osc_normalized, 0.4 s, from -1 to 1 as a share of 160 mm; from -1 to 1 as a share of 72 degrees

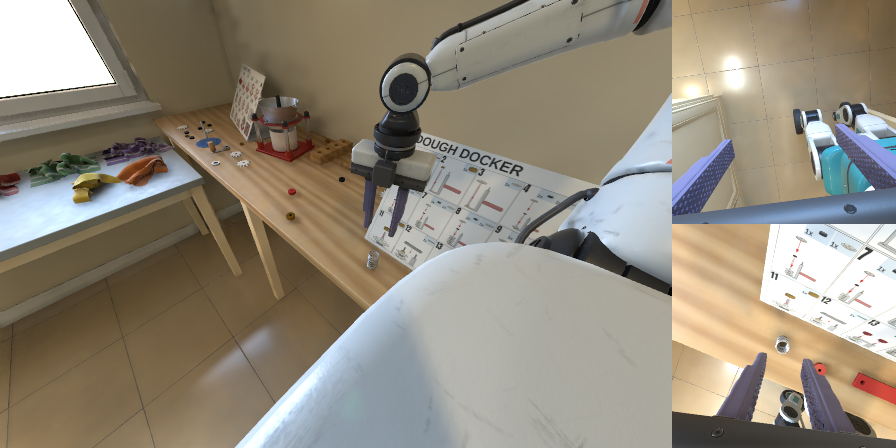R 302 -372 141, 0 0 -100, -97 -26 0, 44. L 257 271 308, 0 0 -100, 0 -100 0, 128. Base. Head -46 43. Camera 127 -59 467, 51 -52 -68, -72 -70 0

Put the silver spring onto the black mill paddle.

[0.010, 0.008, -0.311, -0.001, -0.001, -0.014, 0.31, 0.000, 0.000, 0.000, 0.000, 0.000, 0.000, -1.00, 0.000, 0.000, 0.000, 0.000, 0.000]
